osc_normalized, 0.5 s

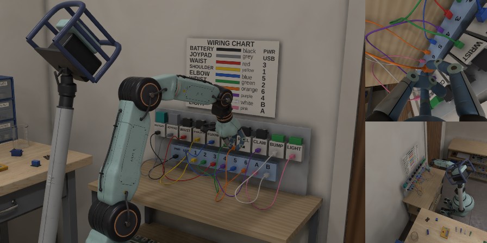R 557 -110 185, 51 -2 -86, 86 -7 51, 20, tips 0 28 100, 13 2 143, -13 3 143. Base. Camera -942 -800 652, 83 51 -22, 53 -85 1

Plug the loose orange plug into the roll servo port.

[0.195, 0.006, -0.086, 0.007, -0.004, 0.033, 0.93, 0.000, 0.000, 0.000, 0.000, 0.000, 0.000, 0.000, 0.000, 0.000, 0.000, 0.000, 0.000]
